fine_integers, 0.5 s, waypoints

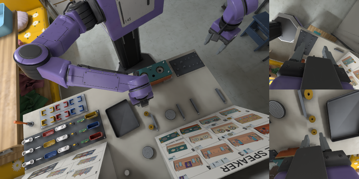R 477 -221 58, -1 0 -100, -20 -98 0, 36. L 466 198 141, 0 0 -100, 100 5 0, 63. Base. Camera 643 -291 685, -36 11 -93, 54 83 -11
47720,-22074,5767,-31229,3155,87,3618,46590,19757,14130,-21696,-22711,24,6296,0,0,0

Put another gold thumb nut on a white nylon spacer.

47687,-22123,1495,-31226,3168,-4,3618,46561,19785,14132,-21695,-22711,30,6296,1,3,2
